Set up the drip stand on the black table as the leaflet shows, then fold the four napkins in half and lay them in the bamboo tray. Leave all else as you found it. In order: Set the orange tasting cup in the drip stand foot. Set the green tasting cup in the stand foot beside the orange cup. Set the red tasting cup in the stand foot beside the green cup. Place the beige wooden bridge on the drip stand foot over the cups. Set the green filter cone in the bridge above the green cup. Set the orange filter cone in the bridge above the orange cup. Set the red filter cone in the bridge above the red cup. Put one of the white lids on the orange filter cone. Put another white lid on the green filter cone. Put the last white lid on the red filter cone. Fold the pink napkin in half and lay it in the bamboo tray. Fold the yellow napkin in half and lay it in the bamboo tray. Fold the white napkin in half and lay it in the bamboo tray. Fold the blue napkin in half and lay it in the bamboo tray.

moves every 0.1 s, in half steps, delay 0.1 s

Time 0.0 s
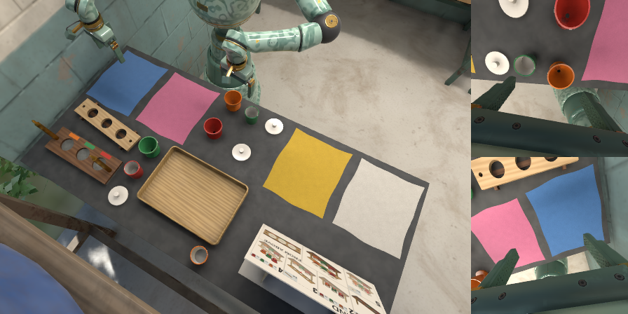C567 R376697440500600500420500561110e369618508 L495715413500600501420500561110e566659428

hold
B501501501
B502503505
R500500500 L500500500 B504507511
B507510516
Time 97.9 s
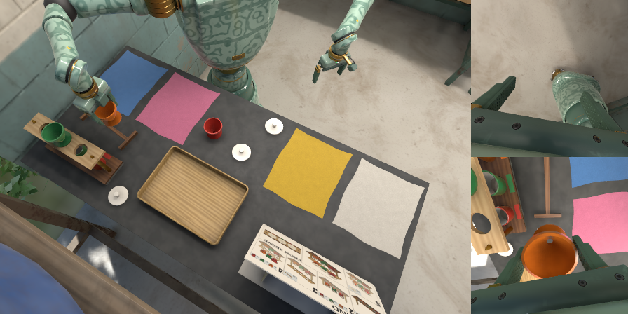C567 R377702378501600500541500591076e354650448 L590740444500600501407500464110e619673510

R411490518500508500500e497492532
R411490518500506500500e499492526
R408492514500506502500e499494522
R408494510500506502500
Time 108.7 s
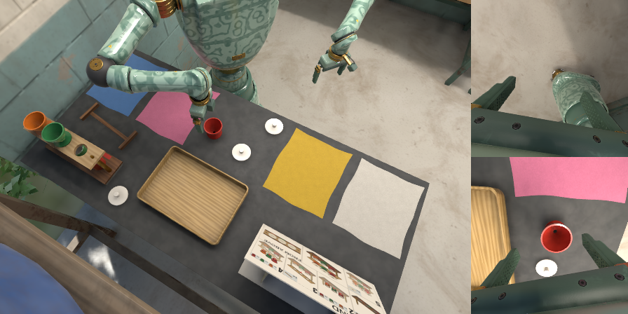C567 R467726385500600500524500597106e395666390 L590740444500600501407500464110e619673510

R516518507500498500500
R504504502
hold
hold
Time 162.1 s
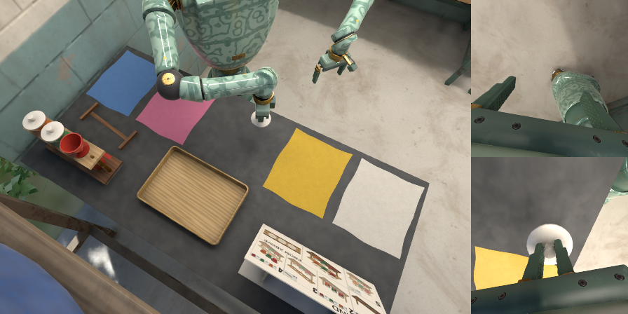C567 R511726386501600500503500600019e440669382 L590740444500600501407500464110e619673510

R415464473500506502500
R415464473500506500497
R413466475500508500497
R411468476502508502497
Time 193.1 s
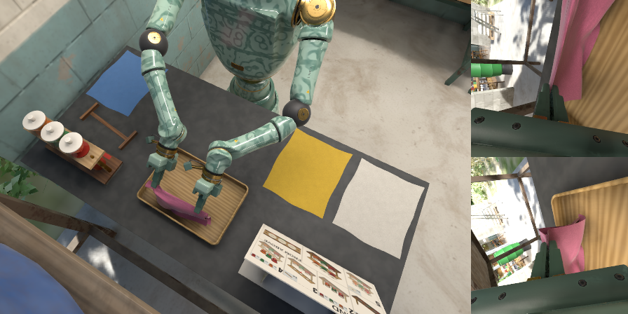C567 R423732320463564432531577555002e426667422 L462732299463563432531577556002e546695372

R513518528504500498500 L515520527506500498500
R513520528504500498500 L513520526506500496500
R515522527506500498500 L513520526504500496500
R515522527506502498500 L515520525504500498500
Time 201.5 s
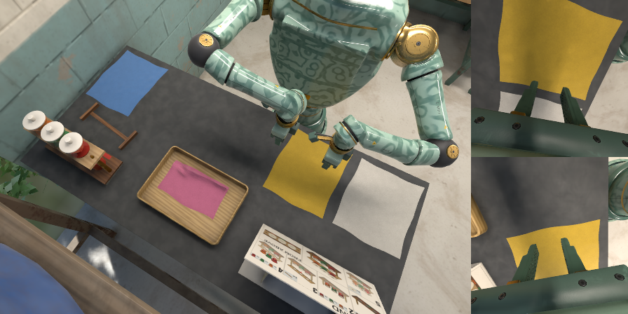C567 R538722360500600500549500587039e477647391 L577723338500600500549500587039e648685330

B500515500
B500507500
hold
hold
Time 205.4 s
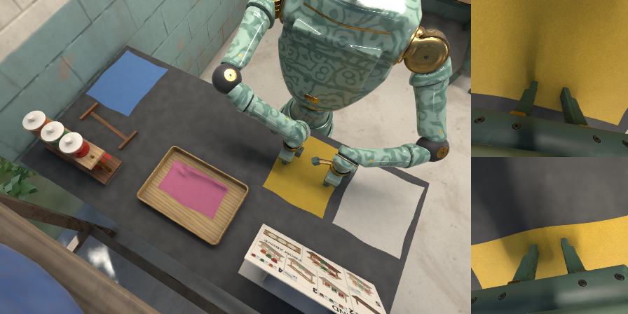C567 R545758357500600500548500588035e488670387 L584758335500600500548500588035e655706345

hold
R500504500500500500493 L500504500498500500494
hold
hold
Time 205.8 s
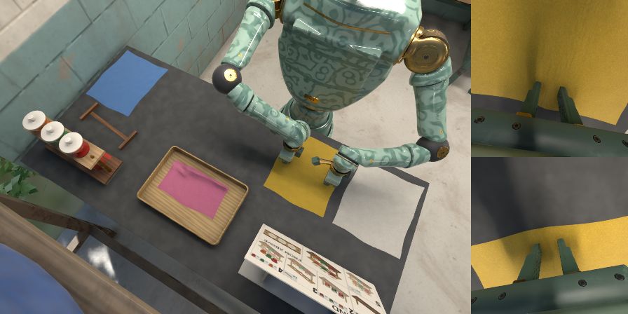C567 R545758357500600500548500588028e488670387 L584758335500600500548500588029e655706345

hold
R500504500500500500496 L500504500500500500495
hold
hold
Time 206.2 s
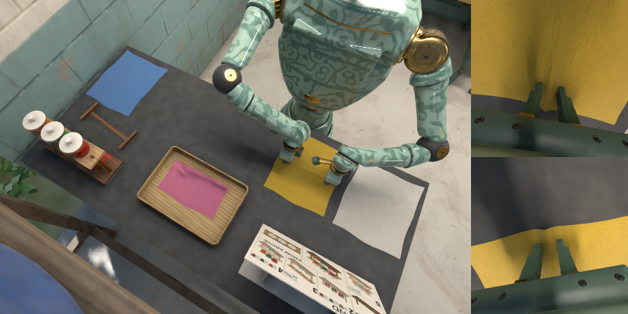C567 R545758357500600500548500588025e488670387 L584758335500600500548500588024e655706345

L500504498
R498504500500500498493 L500504498500500500494
hold
R498504500500500500500
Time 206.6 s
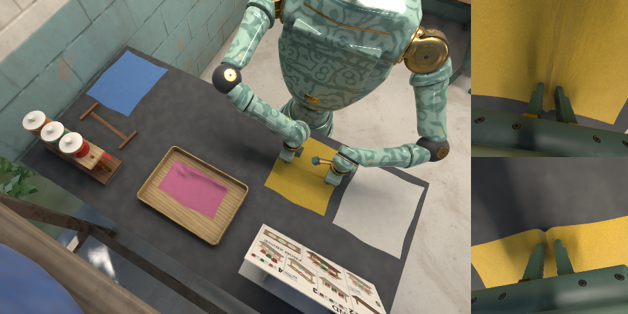C567 R545758357500600500548500588018e487670387 L584758335500600500548500588019e655706345

hold
R498504500500500500495 L500504498500500500495
hold
hold
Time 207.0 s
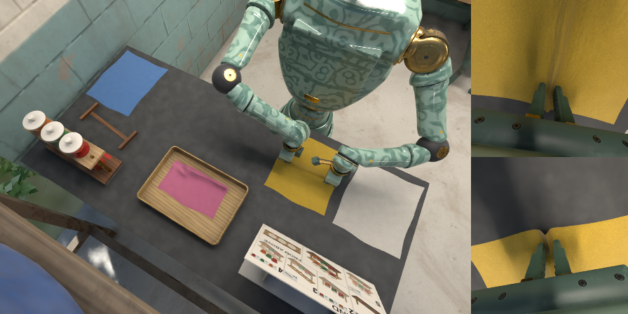C567 R545758357500600500548500588014e487670387 L584758335500600501548500588014e655706345

hold
R500506500500500500495 L500504500498500500495
hold
R500500500 L500500500500500500500
hold
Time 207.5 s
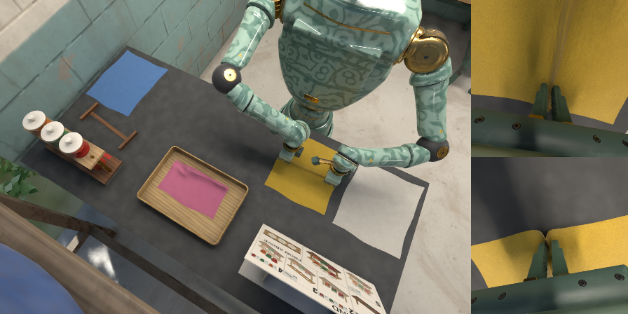C567 R545757357500600500548500588008e488670387 L584758335500600500548500588008e655706345

hold
hold
R500500500500500500505 L500500500500500500505
R500500500500500500497 L500500500500500500497
R500500500500500500493 L500500500500500500493
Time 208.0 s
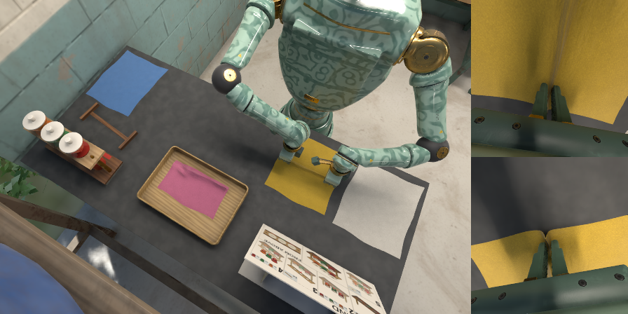C567 R545757357500600500548500588013e488670387 L584758335500600500548500588013e655706345

R500502500500500500505 L500502500500500500505
hold
R500502502500500500497
R500504502 L500504500
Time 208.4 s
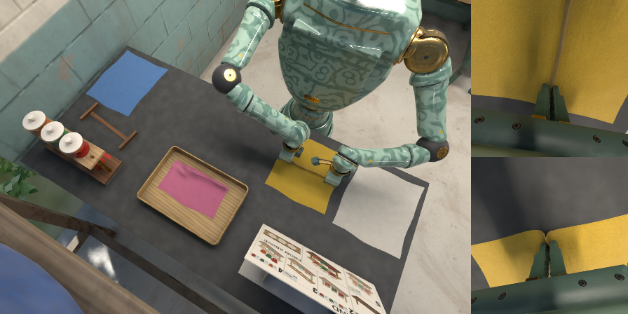C567 R545757357500600500548500588005e488670387 L584758335500600500548500588004e655706345

R500504500500500500504
hold
R500502500500500500495 L500502502500500500495
hold
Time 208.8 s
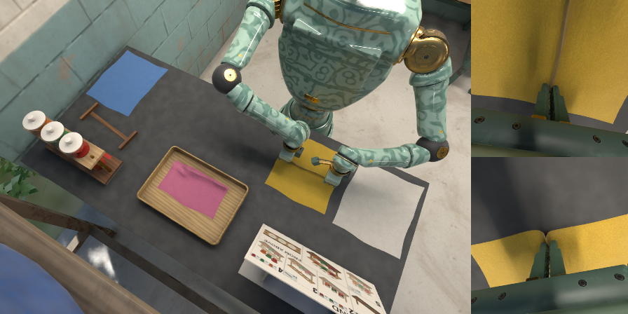C567 R545758357500600500548500588004e488670387 L584758335500600500548500588004e655706345

hold
hold
R500504502 L500504500
hold
L500502500
R500502500
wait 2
R500492502 L500492500
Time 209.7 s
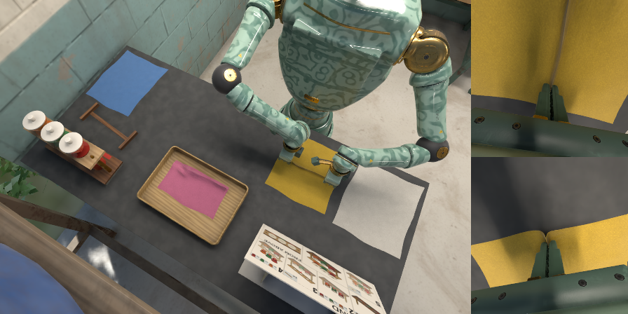C567 R545757357500600500548500588002e488670387 L584758335500600500548500588002e655706345

R500480502 L500480500
R500466500 L500464502
R500454502 L500454502
R500450502 L500452502
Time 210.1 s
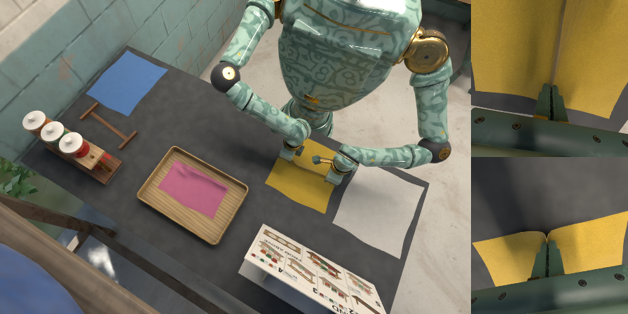C567 R545752357500600500548500588002e486665387 L584752335500600500548500588002e655703341

R500452500 L502452502
R500452500 L502450500
R500452500 L500452500
R500452500 L500452500
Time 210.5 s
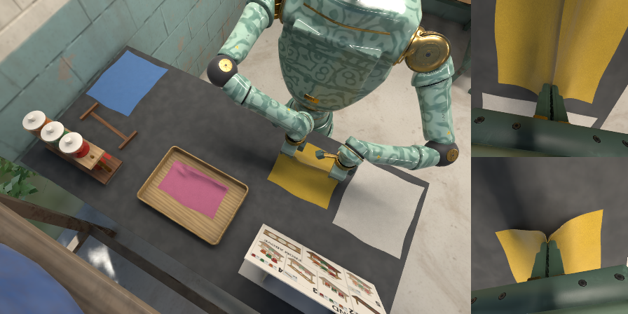C567 R545741357500600500548500588002e484658387 L584741335500600500548500588002e655696336

R500452502 L500450502e495474478
R500452502 L500450502
R500450500 L500452500
R500450500 L500452500
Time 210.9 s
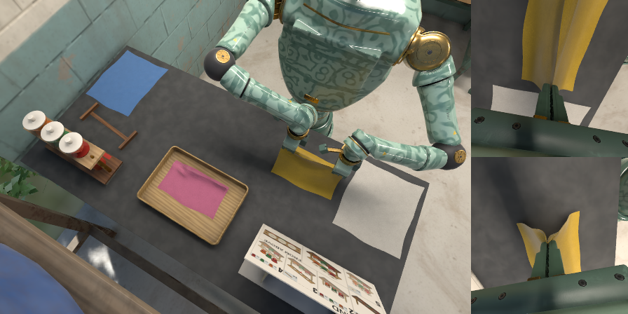C567 R545730357500600500548500588002e483651388 L584730335500600500548500588002e654690331

R500452502 L500450502
R500452502 L500452502
R500452500 L500452500
R500452500 L500450500
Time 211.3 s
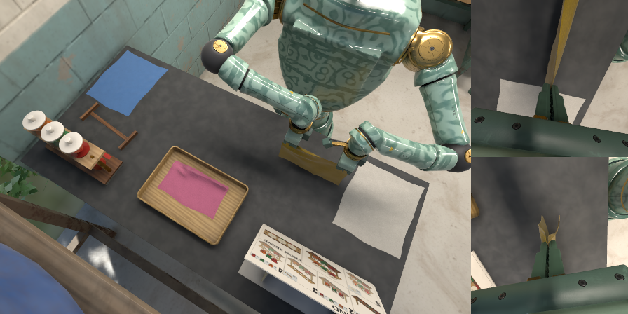C567 R545719357500600500548500588002e482644389 L584720335500600500548500588002e653681326

R500454502 L500452502e493468486
R500462502 L500462502
R500474500 L500474502
R500486500 L500486500
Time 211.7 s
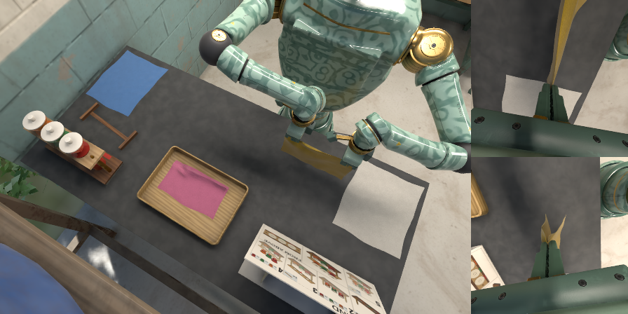C567 R545710357500600500548500588002e482639390 L584710335500600500548500588002e652674324

hold
hold
hold
L500498502
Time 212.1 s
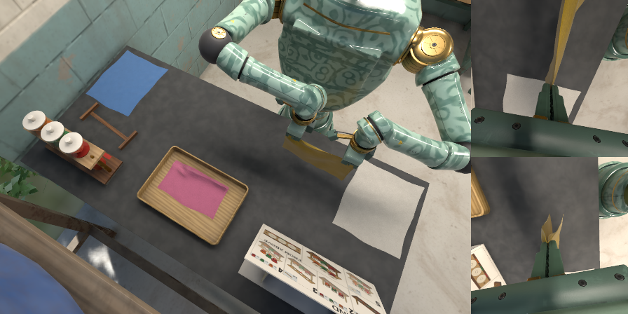C567 R545709357500600500548500588002e482638390 L584709334500600500548500588002e652674324

hold
hold
hold
hold
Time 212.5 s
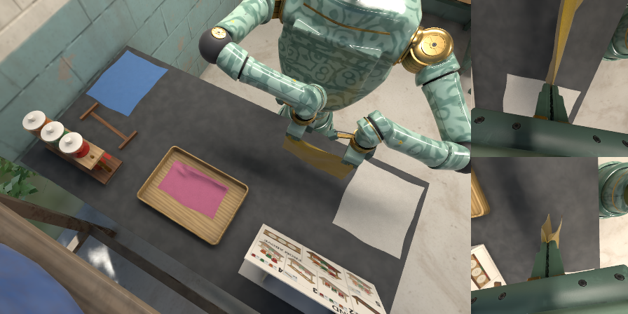C567 R545709357500600500548500588002e482638390 L584709335500600500548500588002e652674323

hold
hold
hold
hold
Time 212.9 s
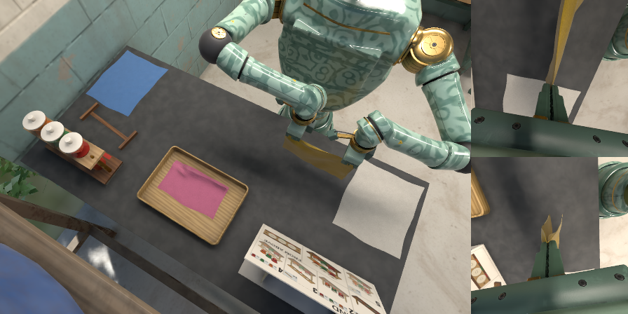C567 R545709357500600500548500588002e482638390 L584709335500600500548500588002e652674323

B500494500
B500483500
B501471500
B501461500
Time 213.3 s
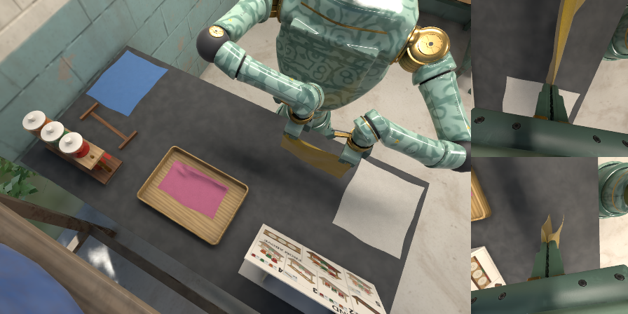C567 R539709360500600500548500588002e476638393 L578709338500600500548500588002e646674327

B501454500
B501448501
B501444501
B501443500
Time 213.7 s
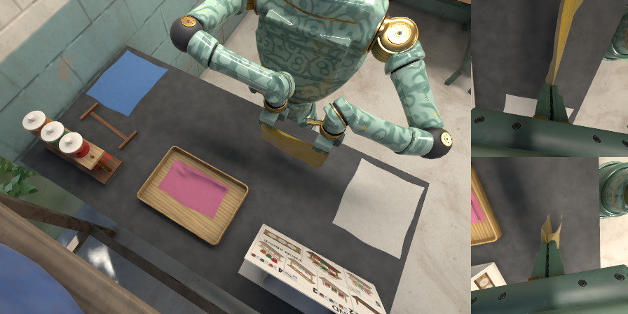C567 R519709370500600500548500588002e456638403 L558709348500600500548500588002e626674338

B501445500
B500448500
L502500500 B500456500
B501464500
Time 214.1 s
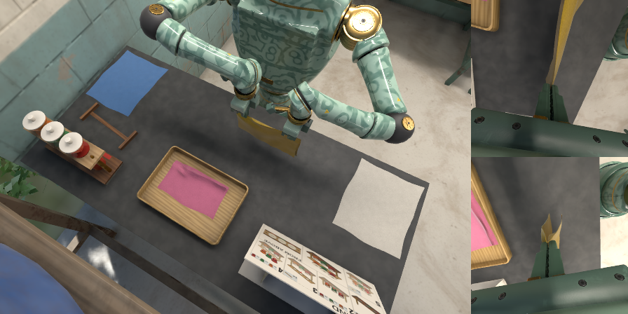C567 R498709382500600500548500588002e435638414 L537709360500600500548500588002e606674348

B501475501
B500486501
hold
hold
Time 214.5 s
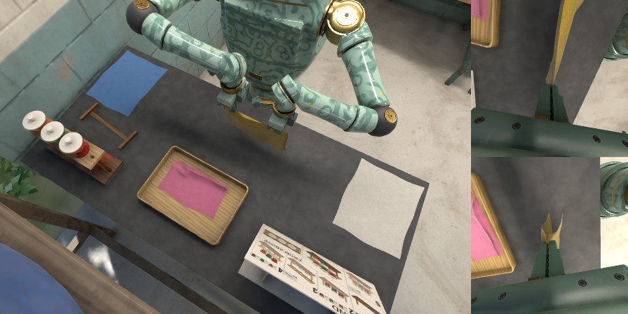C567 R492709385500600500547500588002e429638418 L531709363500600500547500588002e600674352

hold
hold
hold
hold
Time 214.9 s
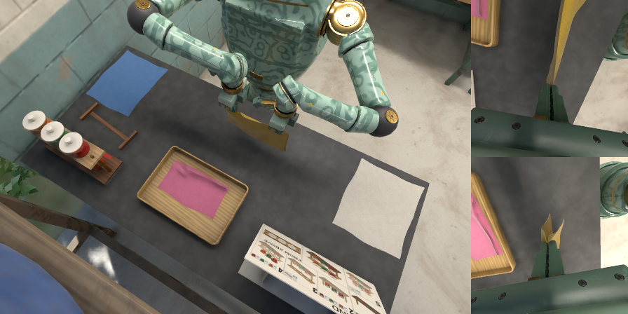C567 R492709385500600500547500588002e429638418 L531709363500600500547500588002e600674352

hold
hold
hold
hold
hold
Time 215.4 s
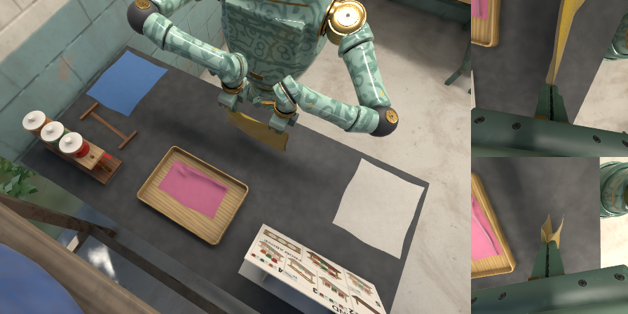C567 R492709385500600500547500588002e429638418 L531709363500600500547500588002e600674352

hold
hold
hold
hold
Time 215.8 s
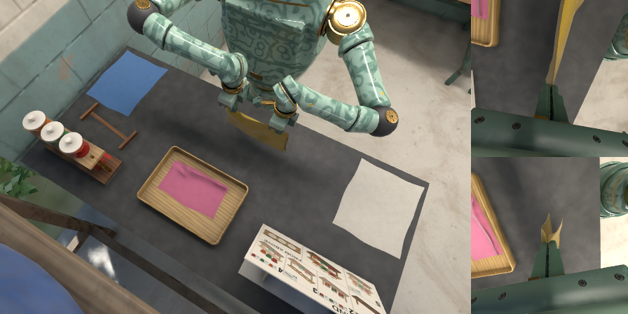C567 R492709385500600500547500588002e429638418 L531709363500600500547500588002e600674352

hold
R488498488496500502500 L490498488496500502500
R475496475492500504500 L475496475490500504500
R460494462486500507500 L458494462486500507500
R450494452482500511500 L448492452482500511500
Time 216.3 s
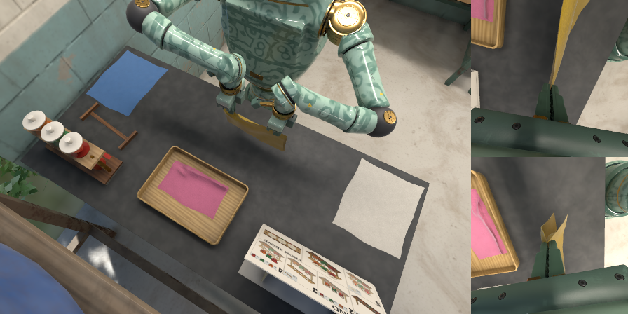C567 R488709381498600496547505588002e428637419 L527709359498600496547505588002e596675351

R444492446480502511500 L446492448480500511500e460524500
R444492446480502511500 L446494446478500511500
R444494448480500511500 L444494446478500511500
R444496448480500511500 L444496448478500511500
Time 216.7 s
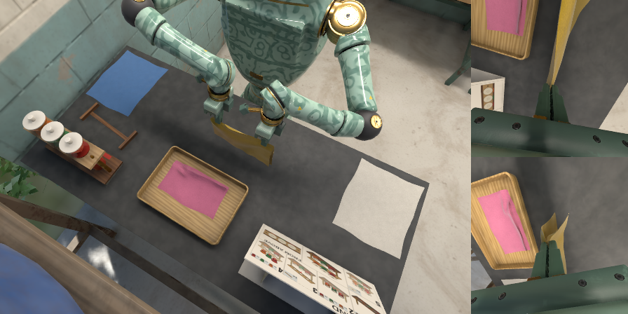C567 R476707369490598482547521586002e425634421 L515708347490598482547521586002e587680351

R444496448480500511500 L444496448478500513500e454540512
R444496448478500511500 L442496448478502513500e451544516
R444498450480500511500 L444498450480500511500e451538518
R440498452480500511500 L442498452480500511500e449534520
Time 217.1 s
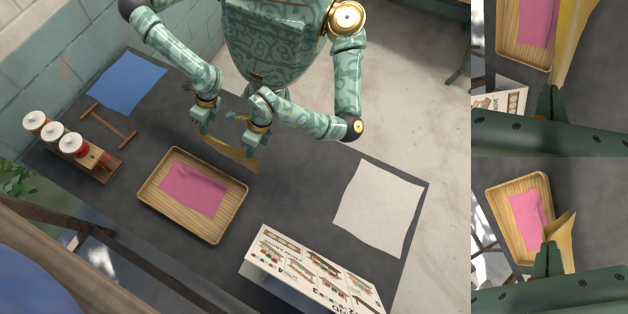C567 R463707357482593468545537582002e423635423 L502707336482593468545537582002e576688354

R440500454480500511500 L440500454480500511500
R440500454480500509500 L438500452478500511500
R440500454482502509500 L440500452478500511500
R442502454482500511500 L442500452480500511500
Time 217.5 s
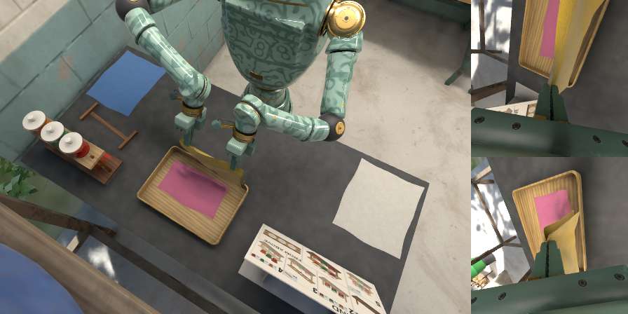C567 R450707347476586455542551575002e420637425 L489708325476586456541551576002e566692357

R444502452480500511500 L446500450480500511500
R446502448480500511500 L446500446480500511500
R450502446480500511500 L450502444480500511500
R452504442480500511500 L454502442478500511500
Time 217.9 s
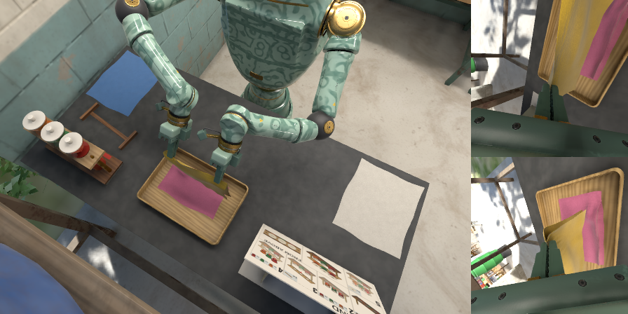C567 R437708336469577444537564568002e419642425 L476708314470578445537563568002e559690358

R456506440480500511500 L456506440478500511500
R458508440480500509500 L456508440480502511500
R458512444480500509500 L460510442480502511500
R460514446482500509500 L460512444482500511500
